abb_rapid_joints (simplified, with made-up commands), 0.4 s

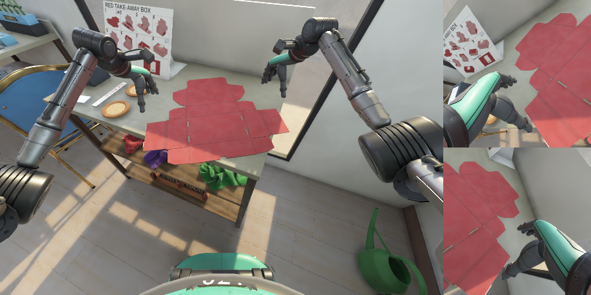R joints 71 21 -35 58 48 -77 -9, 692 -193 940, -7 -4 -100, 90 42 -8, 96, tips 15 -12 123, 21 106 124, 4 106 125, -13 107 122, -28 104 102. L joints 55 34 -27 87 40 -87 17, 619 253 938, -9 0 -100, -99 8 9, 96, tips 15 12 123, 21 -106 124, 4 -106 125, -13 -107 122, -28 -104 102. Torso joints 242. Base. Head 0 45. Camera 135 0 1287, 62 0 -79, 0 -100 0
T_ROB_R: MoveAbsJ [71.0,21.0,-34.8,57.7,47.5,-77.0,-8.7], v10, fine, tool0;
T_ROB_R: g_MoveTo 96.0;
T_ROB_R: Set_thumb [15.1,-12.1,123.1];
T_ROB_R: Set_index [21.1,105.7,124.2];
T_ROB_R: Set_middle [4.0,106.3,125.3];
T_ROB_R: Set_ring [-12.5,106.7,121.6];
T_ROB_R: Set_little [-28.1,104.4,102.2];
T_ROB_L: MoveAbsJ [54.8,33.9,-27.2,86.9,39.7,-86.6,16.5], v10, fine, tool0;
T_ROB_L: g_MoveTo 96.0;
T_ROB_L: Set_thumb [15.0,12.0,123.1];
T_ROB_L: Set_index [21.1,-105.7,124.2];
T_ROB_L: Set_middle [4.0,-106.2,125.3];
T_ROB_L: Set_ring [-12.6,-106.9,121.5];
T_ROB_L: Set_little [-28.2,-104.4,102.2];
Set_torso [241.8];
Set_base [0.0,0.0,0.0];
Set_head [0.1,44.7];

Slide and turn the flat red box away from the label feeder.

T_ROB_R: MoveAbsJ [67.5,20.8,-35.0,56.9,46.7,-73.0,-9.6], v100, fine, tool0;
T_ROB_R: g_MoveTo 80.8;
T_ROB_R: Set_thumb [15.1,0.5,124.3];
T_ROB_R: Set_index [21.1,94.0,125.5];
T_ROB_R: Set_middle [4.0,93.6,125.3];
T_ROB_R: Set_ring [-12.5,93.8,121.7];
T_ROB_R: Set_little [-28.1,95.7,106.6];
T_ROB_L: MoveAbsJ [51.1,33.9,-27.6,85.9,38.4,-82.0,16.2], v100, fine, tool0;
T_ROB_L: g_MoveTo 80.6;
T_ROB_L: Set_thumb [15.1,-0.6,124.3];
T_ROB_L: Set_index [21.1,-94.0,125.5];
T_ROB_L: Set_middle [4.0,-93.5,125.3];
T_ROB_L: Set_ring [-12.5,-94.0,121.6];
T_ROB_L: Set_little [-28.1,-95.7,106.6];
